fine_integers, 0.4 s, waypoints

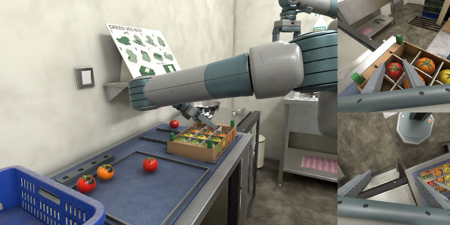R 490 -255 380, 0 0 -100, 0 100 0, 128. L 626 69 74, -20 -75 -63, -97 25 0, 51. Base. Camera -189 709 405, 87 -43 -24, -45 -89 -5
49016,-25538,38024,-12,-31390,3,12800,62609,6871,7436,14380,-18567,6845,5110,0,0,0

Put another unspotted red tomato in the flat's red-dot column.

49003,-25519,38029,-12,-31397,12,12800,62333,7476,9197,14473,-18502,6866,6211,8,-7,-1
